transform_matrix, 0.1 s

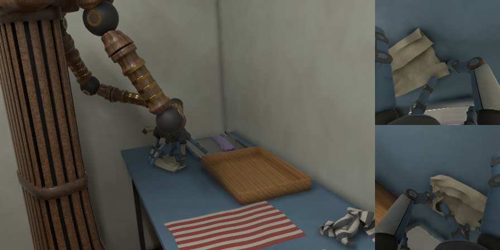R 511 -57 44, -1 1 -100, 29 96 0, 26, tips 0 -23 179, 146 0 157, 0 23 179, -146 0 158. L 562 111 29, 5 -3 -100, -18 98 -3, 42, tips 0 47 179, 145 0 159, 0 -15 179, -145 0 158. Base. Camera -579 -1548 725, 59 76 -26, 77 -63 -8
right matrix: -0.958 0.288 -0.007 0.511 0.288 0.958 0.007 -0.057 0.009 0.004 -1.000 0.044; gripper: 0.026; thumb: 0.000 -0.023 0.179; index: 0.146 0.000 0.157; middle: 0.000 0.023 0.179; ring: -0.146 0.000 0.158
left matrix: -0.982 -0.181 0.046 0.562 -0.182 0.983 -0.027 0.111 -0.041 -0.035 -0.999 0.029; gripper: 0.042; thumb: 0.000 0.047 0.179; index: 0.145 0.000 0.159; middle: 0.000 -0.015 0.179; ring: -0.145 0.000 0.158
base: 0.000 0.000 0.000

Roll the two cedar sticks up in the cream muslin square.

right matrix: -0.957 0.289 -0.006 0.510 0.289 0.957 0.008 -0.057 0.008 0.006 -1.000 0.037
left matrix: -0.982 -0.181 0.049 0.562 -0.182 0.983 -0.028 0.111 -0.043 -0.037 -0.998 0.021; index: 0.147 0.000 0.157; middle: 0.000 -0.014 0.179; ring: -0.147 0.000 0.158
